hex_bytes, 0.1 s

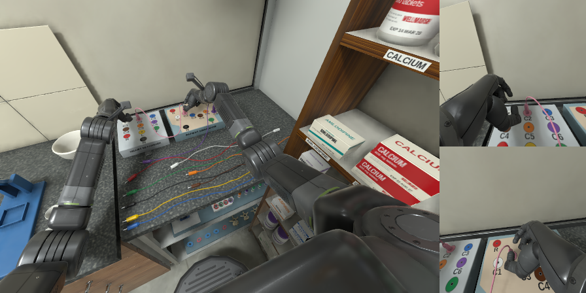R -162 456 650, -68 73 -5, -8 -1 100, 10, tips 18 29 107, 18 64 107, 6 43 74, -10 40 66, -21 39 59. L -377 419 555, 12 73 67, 64 46 -62, 10, tips 18 -29 106, 17 -65 108, 7 -43 75, -10 -40 66, -21 -39 59. Base. Camera 537, 0 75 66, 100 0 0

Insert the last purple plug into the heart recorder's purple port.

81E7FF7CC800800800E6D8008008008008008008008008008008008008008008007EA85E7B885C773894E47800800800800800800800800800800800800800800800800800800
